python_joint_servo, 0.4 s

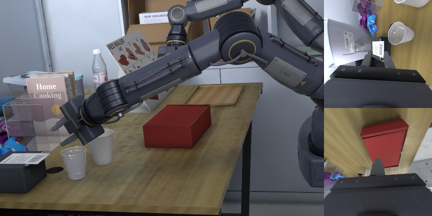R joints -3 42 14 67 -5 69 -70, 581 -71 907, 2 42 -91, -100 9 2, 0. L joints 33 45 16 63 35 26 16, 733 413 892, 84 -24 -49, -50 5 -87, 34. Torso joints 386. Base. Camera 21 1565 1296, 34 -90 -26, -94 -32 -10
right.servo_j([-0.046, 0.741, 0.242, 1.170, -0.087, 1.200, -1.228])
right.gripper.move(0.000)
left.servo_j([0.575, 0.782, 0.272, 1.095, 0.605, 0.455, 0.282])
left.gripper.move(0.034)
torso.move(0.386)
base.move(0.000, 0.000, 0.000)

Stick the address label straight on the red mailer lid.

right.servo_j([-0.034, 0.738, 0.261, 1.166, -0.106, 1.210, -1.316])
left.servo_j([0.556, 0.862, 0.231, 0.935, 0.616, 0.537, 0.383])
